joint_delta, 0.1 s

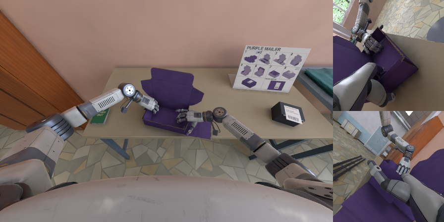R joints 21 40 -41 89 112 -52 -86, 471 -105 778, 10 49 -86, 8 86 50, 8, tips 108 60 59, 20 82 126, 1 84 127, -13 77 121, -38 121 88. L joints 53 36 -68 85 88 -60 -75, 551 107 805, 26 0 -97, 26 96 7, 31, tips 15 -24 124, 21 -70 125, 5 -70 126, -12 -71 121, -28 -73 109. Torso joints 700. Base. Head 0 54. Camera 119 0 1402, 59 0 -81, 0 -100 0

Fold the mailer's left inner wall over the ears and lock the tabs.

R505495488487484503509492i503496499m501488499r500500500l494501498 L518477491463511457515499t500500500i501501500m500500500r500500500l500500500 T499 B500500500 E499500
